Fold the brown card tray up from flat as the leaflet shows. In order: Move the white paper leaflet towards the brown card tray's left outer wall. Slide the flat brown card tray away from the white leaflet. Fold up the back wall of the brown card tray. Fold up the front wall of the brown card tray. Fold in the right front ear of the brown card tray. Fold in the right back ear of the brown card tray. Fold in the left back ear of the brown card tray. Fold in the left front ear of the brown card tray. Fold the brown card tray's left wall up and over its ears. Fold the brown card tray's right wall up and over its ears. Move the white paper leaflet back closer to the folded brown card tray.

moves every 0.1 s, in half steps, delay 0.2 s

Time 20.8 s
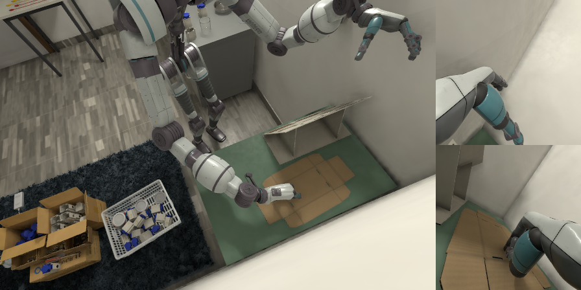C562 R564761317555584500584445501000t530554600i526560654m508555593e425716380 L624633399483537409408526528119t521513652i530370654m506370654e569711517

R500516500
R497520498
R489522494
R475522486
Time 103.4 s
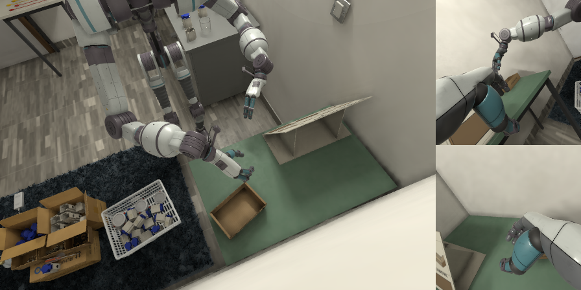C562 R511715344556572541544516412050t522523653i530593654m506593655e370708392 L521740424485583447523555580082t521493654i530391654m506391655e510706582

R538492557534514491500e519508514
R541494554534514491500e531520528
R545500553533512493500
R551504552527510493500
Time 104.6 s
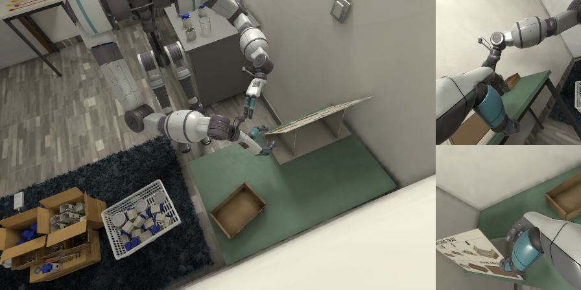C562 R538718372571543555533549419050t522523653i530593654m506593655e387715405 L522740424485583447523555580082t521493654i530391654m506391655e510706582

hold
hold
R501498498
hold
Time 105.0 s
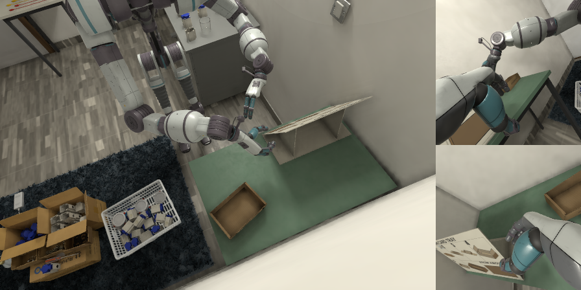C562 R538718373571543555533549419050t522523653i530593654m506593655e387715405 L521740424485583447523555580082t521493654i530391654m506391655e510706582

R500500500
hold
hold
R514506510t500503500i500497500m500496500
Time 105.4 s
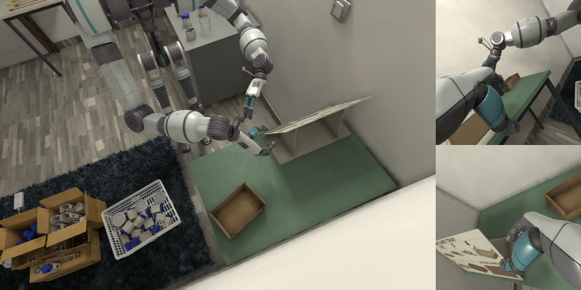C562 R538718372571543555533549419050t522523653i530593654m506593655e387715405 L521740424485583447523555580082t521493654i530391654m506391655e510706582

R527516520t500505500i500496500m500494500
R534520527i500496500e522502511
R533520524t500504500i500496500m500494500
R531518524t500504500i500496500m500494500
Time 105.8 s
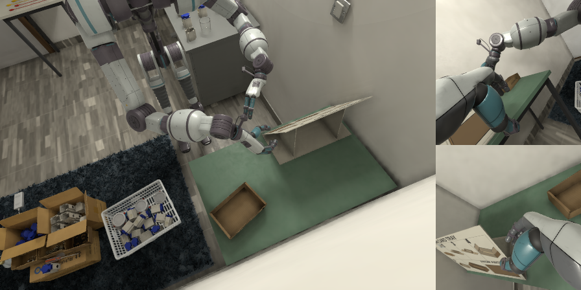C562 R541720375571543556533549419042t522526653i530590654m506588655e390715407 L521740424485583447523555580082t521493654i530391654m506391655e510706582

R530518525i500496500m500494500e516494501
R530520525t500504500i500496500m500494500e508486486
R527518522t500504500i500496500m500494500e511488491
R517510513t500504500i500496500m500494499
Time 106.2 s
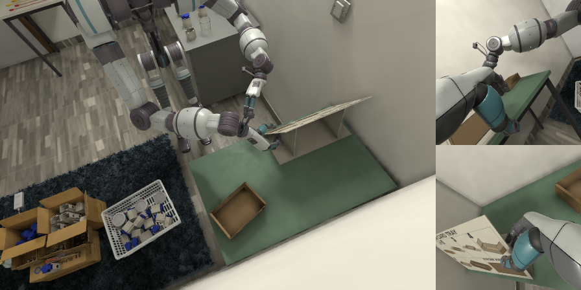C562 R548724381571543555533549419032t522531653i530585654m506581655e394715408 L521740424485583447523555580082t521493654i530391654m506391655e510706582

Rt499504500i500496500m500494499
Rt499504500i500496500m500495500
R500500500t500504500i500496500m500496500
Rt500505500i500495500m500496500
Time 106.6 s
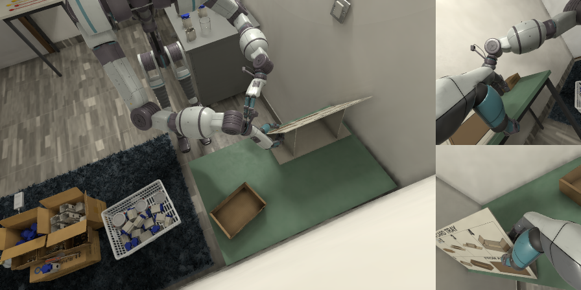C562 R551726383571543555533549419021t521535653i530580654m506574654e395714407 L521740424485583447523555580082t521493654i530391654m506391655e510706582

Rt500505500i500495500m500495500
Rt500505500i500495500m500495500
Rt500505500i500495500m500495500
Rt500505500i500495500m499500500
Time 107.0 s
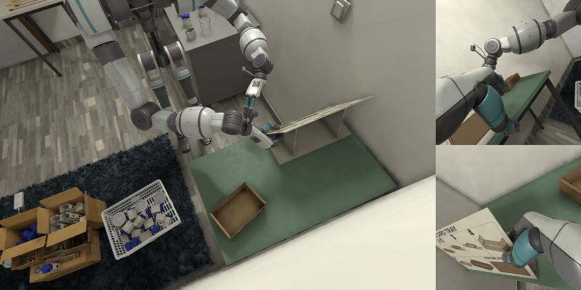C562 R551726383571543555533549419010t521541653i530574655m506568655e395714407 L521740424485583447523555580082t521493654i530391654m506391655e510706582

Rt500505500i500495500m500501500
Rt499500500i500495500
Rt500503499i500498499m500498499
Rt501510497i500495498m500495498
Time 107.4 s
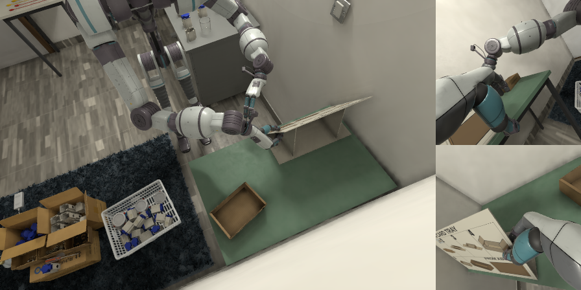C562 R551726383571543555533549419002t521546654i530568655m506567655e395714407 L521740424485583447523555580082t521493654i530391654m506391655e510706582

Rt502516494i500492496m500493497
Rt502517494i500491496
Rt502517494m501494497
R498500499
R487498494
R474496488m500493497
R459496482
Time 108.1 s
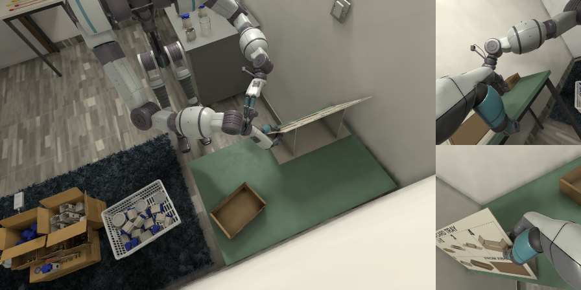C562 R551726383571544555533549419000t522548653i530566654m506566654e395714407 L521740424485583447523555580082t521493654i530391654m506391655e510706582

R448496479
R435498473
R426498468e432506482
R414500465e423504479
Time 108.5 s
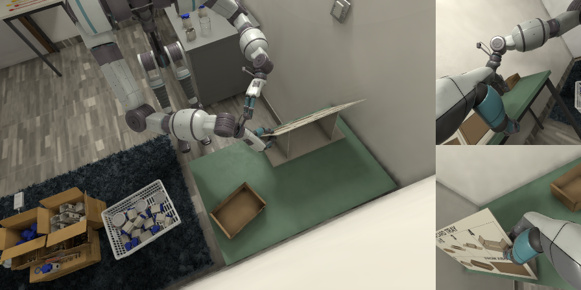C562 R542726379571544555533549419000t522548653i530566654m505566654e388715406 L521740424485583447523555580082t521493654i530391654m506391655e510706582

R405498460e416504482
R400500456e413502485
R398498456e410498486
R396500455e410494488
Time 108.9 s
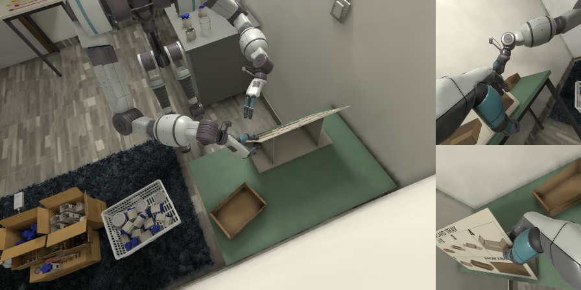C562 R523726371571544555532549419000t522548653i530566654m505566654e372717403 L521740424485583447523555580082t521493654i530391654m506391655e510706582

R398502458e411494491
R404500459e419490493
R409500461e424488495
R420498466
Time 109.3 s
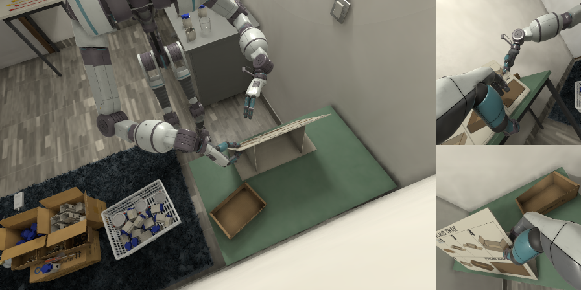C562 R501726362571544555532549419000t522548653i530566654m505566654e353716401 L521740424485583447523555580082t521493654i530391654m506391655e510706582

R429502471
R445498476
R454500478
R463504485
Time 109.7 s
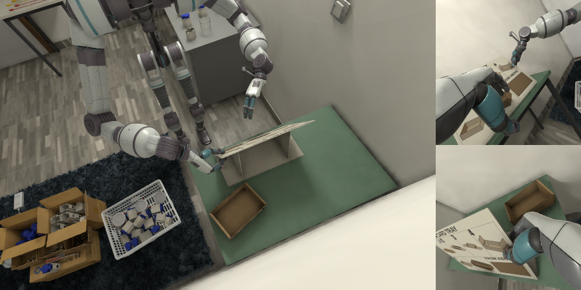C562 R485726355571544555533549419000t522548653i530566654m505566654e338714400 L521740424485583447523555580082t521493654i530391654m506391655e510706582

R470506487
R483502493
hold
hold
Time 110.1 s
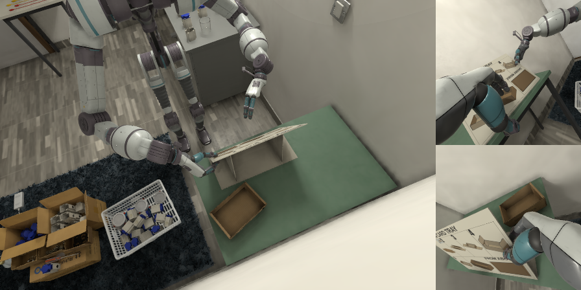C562 R477726352571543555533549419000t522548653i530566654m505566654e332713401 L521740424485583447523555580082t521493654i530391654m506391655e510706582

hold
R500502500t501508497i499496498m501496498
R499500498t500501500i500501500m500499500
Rt500499500m500501500
R497498497
Rt500500499i500501500m500501500
R493496494t500500499m500501500
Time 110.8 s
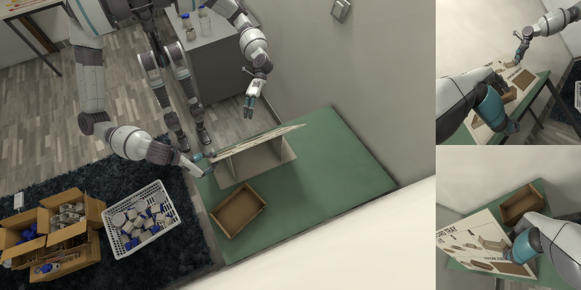C562 R477726352571544555533549419001t522546653i530567654m505567655e331712401 L521740424485583447523555580082t521493654i530390654m506391655e510706582

R476484481t500496500i500505500m500506500
R456472464t500490500i500509500m500511499
R446468457t500488501i500512501m500513500
R445470459498498499500t500488500i500513501m500512500
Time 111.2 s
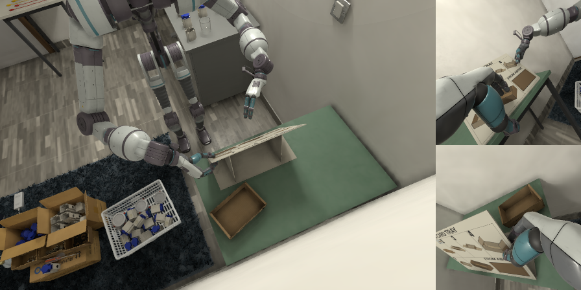C562 R475725350571543555533549419004t522545652i530569654m505569655e330712400 L522740424485583447523555580082t521493654i530391654m506391655e510706582

R456474471487492500500t500489500i500512500m500511500
R468478482475484501500t500489500i500512500m501511500
R474482490468478501500t500489500i500511500m501511500
R473484492468478501500t500489500i500511500m500511500
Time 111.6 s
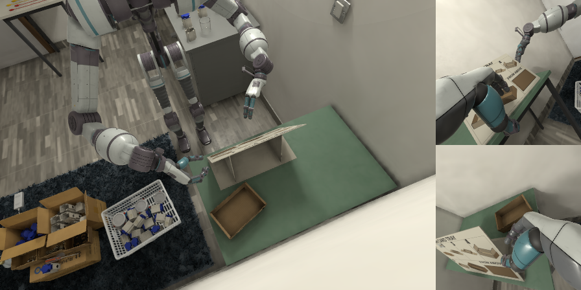C562 R464718342570546555535546418034t521530653i530585654m505585654e323707397 L521740424485583447523555580082t521493654i530391654m506391655e510706582

R473484494469478499500t500489500i500511500m500511500e472478490
R472486496469480499500t500488500i500511500m500511500e471478492
R473486498469480499500t500488500i500511500m500511500
R473486498469478499500t500489500i500511500m500511500
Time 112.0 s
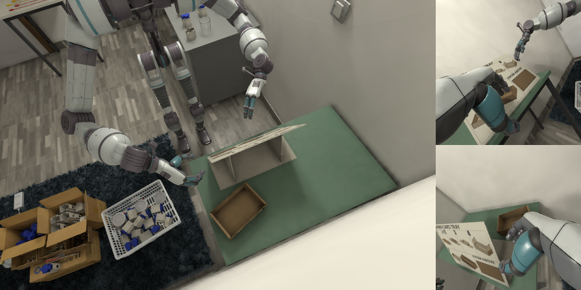C562 R458715340561559553548527416062t521517653i530599654m506599654e317702395 L521740424485583447523555580082t521493654i530391654m506391655e510706582

R474488503471478500500t500489500i499511500m500510500
R474488505470480502500t500489500i499511500m500510500
R473490507468480501500t500489500i500510500m500511500
R472490509469478499500t500490499i500510499m500511500
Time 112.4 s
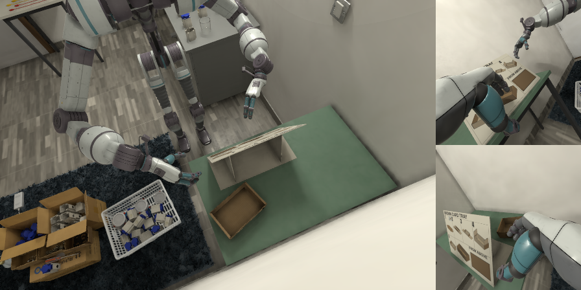C562 R451713340553571547561508421091t521502653i530614655m506613654e312698395 L521740424485583447523555580082t521493654i530391654m506391655e510706582

R474492511469478499500t500492499i500507499m500509500
R473492513469478499500t500496499
R475492516469480499500
R472494517470480502500
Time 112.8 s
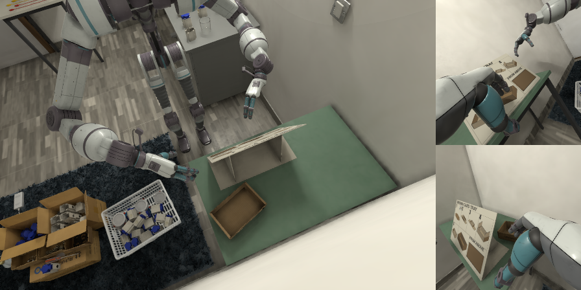C562 R445711341546581536572490432118t521488652i530627654m506627655e305695396 L521740424485583447523555580082t521493654i530391654m506391655e510706582

R474494519470478502500
R473494521471478500500
R472496523469478499500
R472498525469480499500
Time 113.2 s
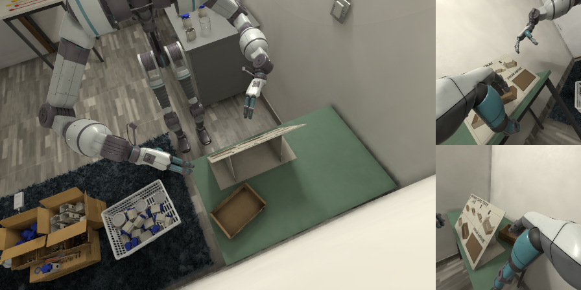C562 R439710345540589523582476448119t521487652i530629654m506629655e298692398 L521740424485583447523555580082t521493654i530391654m506391655e510706582

R473498528471480500500
R473498530470478502500
R472500531470478502500
R473500530471480500500
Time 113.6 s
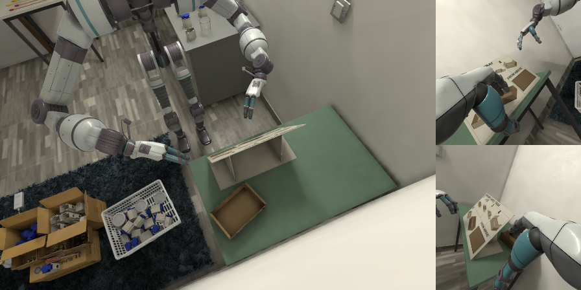C562 R433709349538592508588466468119t521487652i530629654m506629655e290689402 L521740424485583447523555580082t521493654i530391654m506391655e510706582

R482500518484488499500
hold
hold
R502502499500500500500
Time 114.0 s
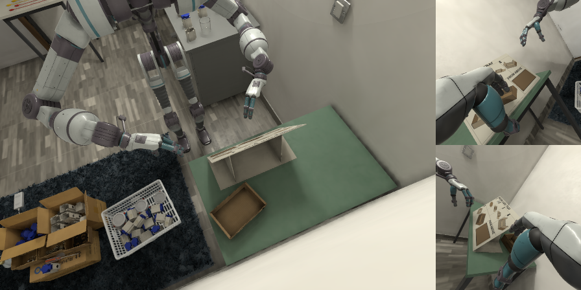C562 R428709354537593494592462487119t521487652i530628654m506629655e283685405 L521739424485583447523555580082t521493654i530391654m506391655e510706582

hold
R499500502
hold
hold
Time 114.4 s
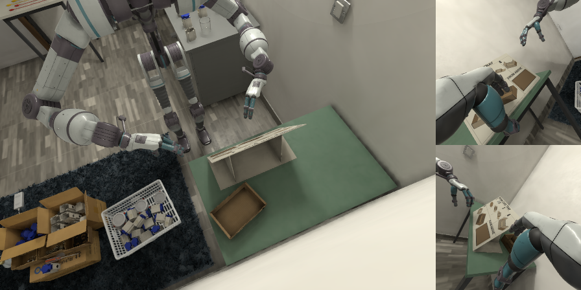C562 R429709354537593495592462487119t521487652i530628654m506629655e283686405 L522740424485583447523555580082t521493654i530391654m506391655e510706582

hold
hold
hold
hold
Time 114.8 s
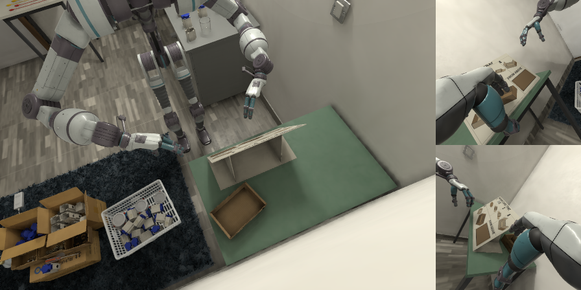C562 R428709354537593495592462487119t521487652i530628654m506629655e283686405 L521740424485583447523555580082t521493654i530391654m506391655e510706582

hold
hold
hold
hold
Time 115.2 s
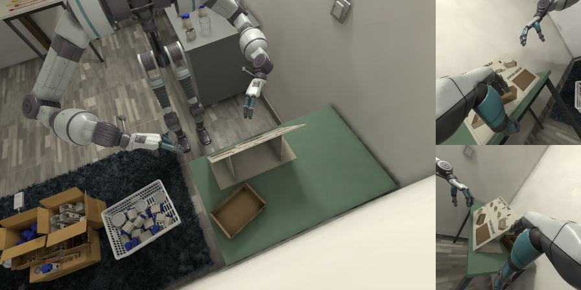C562 R428709354537593495592462487119t521487652i530628654m506629655e283686405 L521740424485583447523555580082t521493654i530391654m506391655e510706582

done
